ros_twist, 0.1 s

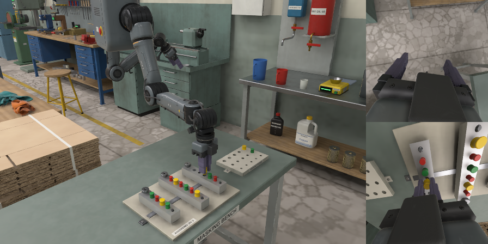R 103 -737 898, 0 0 -100, -95 -32 0, 17. L 430 202 1084, 57 0 -82, 0 -100 0, 94. Base. Camera -405 -1616 1526, 40 83 -39, 90 -44 -2

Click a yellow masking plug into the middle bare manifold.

right_twist: {linear: {x: -0.001, y: -0.001, z: -0.026}, angular: {x: 0.00, y: 0.00, z: 0.00}}
right_gripper: {position: 0.000}
left_twist: {linear: {x: 0.000, y: 0.000, z: 0.000}, angular: {x: 0.00, y: 0.00, z: 0.00}}
left_gripper: {position: 0.094}
cmd_vel: {linear: {x: 0.000, y: 0.000}, angular: {z: 0.00}}
